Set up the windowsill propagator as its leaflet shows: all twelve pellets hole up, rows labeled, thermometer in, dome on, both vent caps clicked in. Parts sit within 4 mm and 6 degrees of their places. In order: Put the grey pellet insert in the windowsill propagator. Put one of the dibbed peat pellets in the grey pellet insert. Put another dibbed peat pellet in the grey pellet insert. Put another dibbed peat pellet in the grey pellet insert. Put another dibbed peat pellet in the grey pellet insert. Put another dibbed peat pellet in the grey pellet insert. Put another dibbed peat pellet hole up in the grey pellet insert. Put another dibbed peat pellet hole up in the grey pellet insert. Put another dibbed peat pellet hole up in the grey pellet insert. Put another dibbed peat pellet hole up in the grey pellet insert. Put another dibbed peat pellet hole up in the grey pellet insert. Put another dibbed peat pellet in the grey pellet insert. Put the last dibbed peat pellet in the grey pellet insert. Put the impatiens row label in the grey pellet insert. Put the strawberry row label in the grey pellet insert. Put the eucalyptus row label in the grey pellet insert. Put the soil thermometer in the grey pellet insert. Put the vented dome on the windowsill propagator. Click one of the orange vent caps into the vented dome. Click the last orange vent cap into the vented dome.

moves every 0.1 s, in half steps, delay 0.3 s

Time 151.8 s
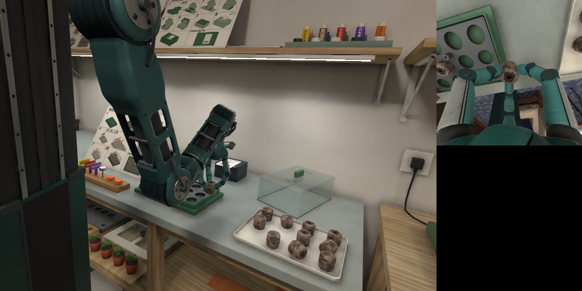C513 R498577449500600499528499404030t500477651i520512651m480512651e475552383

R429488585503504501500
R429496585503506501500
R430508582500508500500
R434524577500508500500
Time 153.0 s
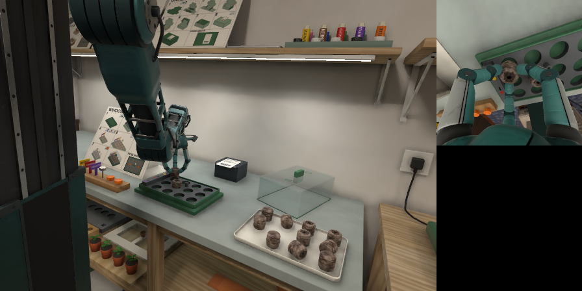C513 R462583492500600499519499402030t500477651i520512651m480512651e462538410

R501510502
R501520502502502499500
R501524502
R500522500500500500500t500505498i493496497m507496497
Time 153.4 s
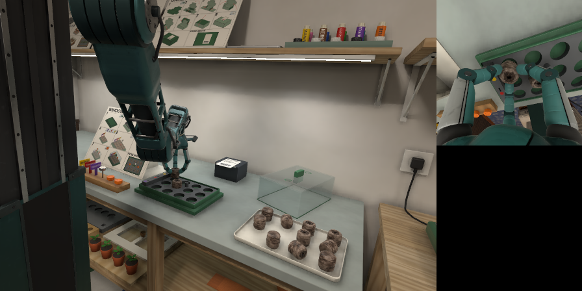C513 R462584492500600500519500402030t500477651i520512651m480512651e462538410

R500514500t500502499i498499499m502499499
Rt500499500i501500500m499500500
Rt500499500i501501500m499501500
R500500500t500498500i502501500m498501500
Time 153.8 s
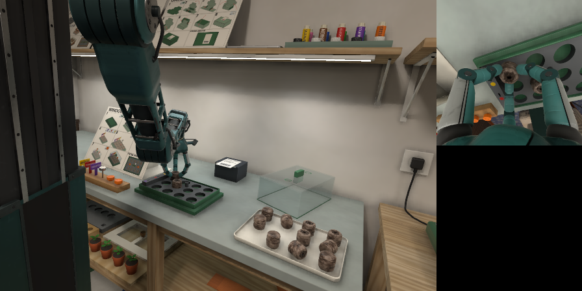C513 R462588492500600500519500402030t500477651i520512651m480512651e462538409

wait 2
Rt500499500
Rt500498501i501501501m499501501
Ri502501501
Rt500498501
R502496499t500497500i503502500m497502500
R507476496t500496500i504502500m496502500
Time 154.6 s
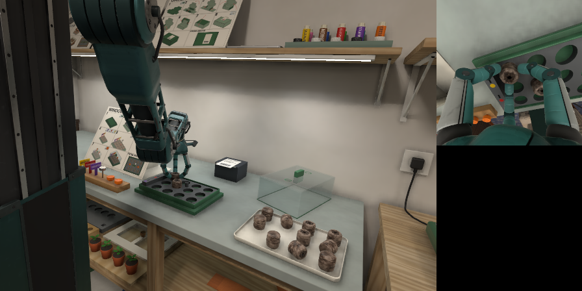C513 R462589492500600500519500402039t500473652i524514652m476514652e462538409

R518456487
R545454470500498500500t500498500
R573466451
R590482439498496501500
R594492439
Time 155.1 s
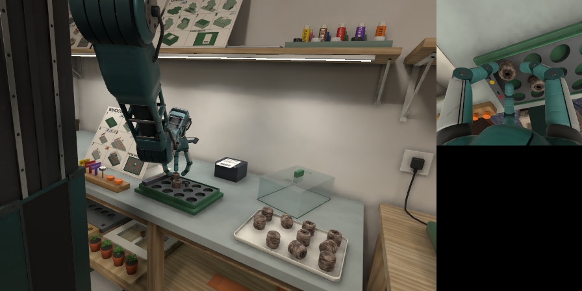C513 R464584492500600500519500402046t500469653i527516652m473516652e463539409

R594500439
R593504437
R593504437
R594504439
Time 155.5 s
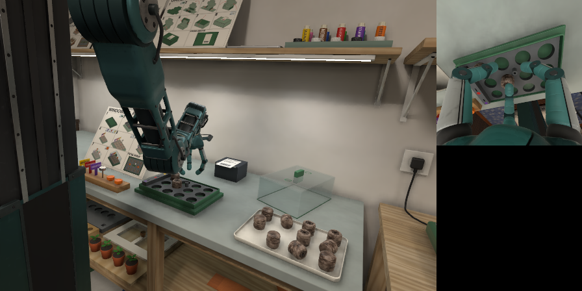C513 R480579480500600501521501402048t500468653i528516652m472516653e470543402

R594504439
R594504439499502498500
R593504437499504498500
R593504437
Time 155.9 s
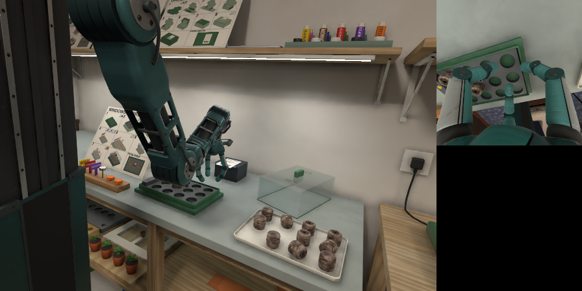C513 R500580467500600500521501402048t500468653i528516652m472516653e478546394

R593504437500502500500
R594504439500502500500
R594504439500504500500
R594504439
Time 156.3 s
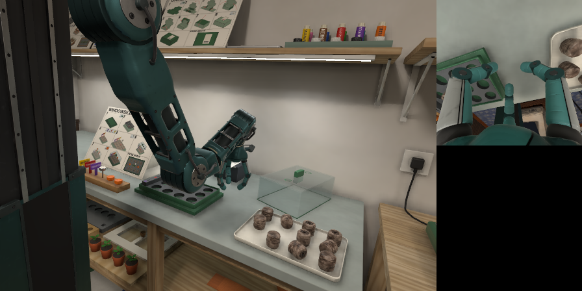C513 R519581455500600500519500402048t500468653i528516652m472516653e485547388

R594504439
R593504437497502499500
R593506437
R592508440
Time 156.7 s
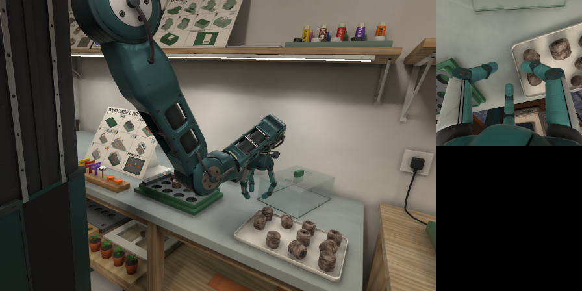C513 R536582443500600501518501402048t500468653i528516652m472516653e494545384

R592512440
R589512442
R573512451502498499500
R555508464
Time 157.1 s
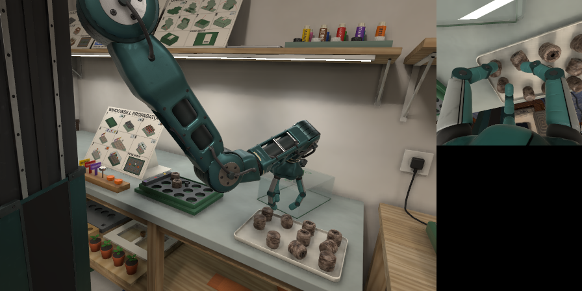C513 R558583429500600500517500401048t500468653i528516652m472516653e505540380

R530506480
hold
hold
hold
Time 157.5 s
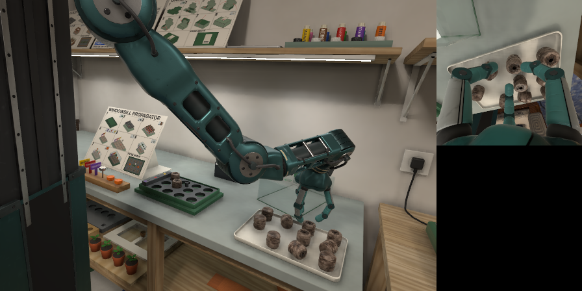C513 R574586419500600501518501402048t500468653i528516652m472516653e515533377

hold
hold
R500512500498500501500
R499524498
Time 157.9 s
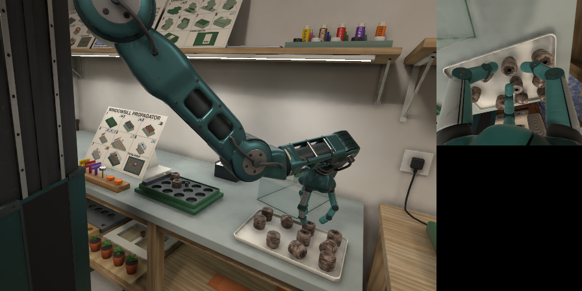C513 R575586418500600501518501402048t500468653i528516652m472516653e516532377

R497530499
R500526500
R500516500
hold
